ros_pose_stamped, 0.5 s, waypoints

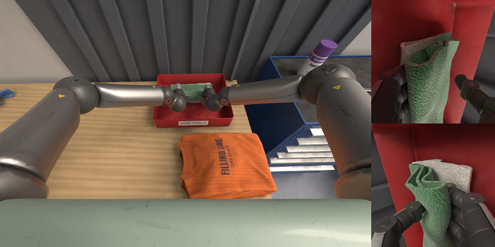R 738 -116 854, 80 3 -59, -59 -2 -80, 9, tips 0 -14 145, 23 5 146, 0 13 147, -23 5 146. L 734 39 853, 80 2 -60, 60 2 80, 35, tips 0 41 145, 23 -11 147, 0 -12 147, -23 -11 147. Base. Head 0 57. Camera 126 0 1494, 54 0 -84, 0 -100 0
right_pose: {position: {x: 0.7384, y: -0.1157, z: 0.8543}, orientation: {x: -0.640, y: 0.622, z: -0.312, w: 0.324}}
right_gripper: {position: 0.0091}
right_thumb: {thumb_x: 0.0000, thumb_y: -0.0142, thumb_z: 0.1447}
right_index: {index_x: 0.0230, index_y: 0.0046, index_z: 0.1459}
right_middle: {middle_x: 0.0000, middle_y: 0.0126, middle_z: 0.1469}
right_ring: {ring_x: -0.0230, ring_y: 0.0051, ring_z: 0.1463}
left_pose: {position: {x: 0.7343, y: 0.0393, z: 0.8531}, orientation: {x: 0.624, y: 0.640, z: 0.319, w: 0.315}}
left_gripper: {position: 0.0353}
left_thumb: {thumb_x: 0.0000, thumb_y: 0.0414, thumb_z: 0.1452}
left_index: {index_x: 0.0230, index_y: -0.0110, index_z: 0.1470}
left_middle: {middle_x: 0.0000, middle_y: -0.0116, middle_z: 0.1467}
left_ring: {ring_x: -0.0230, ring_y: -0.0112, ring_z: 0.1466}
base: {forward: 0.0000, left: 0.0000, turn_left: 0.000}
head: {pan: 0.000, tilt: 1.000}

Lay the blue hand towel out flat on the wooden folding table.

right_gripper: {position: 0.0225}
right_thumb: {thumb_x: 0.0000, thumb_y: -0.0297, thumb_z: 0.1454}
right_index: {index_x: 0.0230, index_y: 0.0113, index_z: 0.1470}
right_middle: {middle_x: 0.0000, middle_y: 0.0116, middle_z: 0.1462}
right_ring: {ring_x: -0.0230, ring_y: 0.0099, ring_z: 0.1464}
left_pose: {position: {x: 0.7343, y: 0.0392, z: 0.8532}, orientation: {x: 0.623, y: 0.640, z: 0.321, w: 0.317}}
left_gripper: {position: 0.0357}
left_thumb: {thumb_x: 0.0000, thumb_y: 0.0427, thumb_z: 0.1450}
left_index: {index_x: 0.0230, index_y: -0.0111, index_z: 0.1469}
left_middle: {middle_x: 0.0000, middle_y: -0.0111, middle_z: 0.1465}
left_ring: {ring_x: -0.0230, ring_y: -0.0113, ring_z: 0.1466}
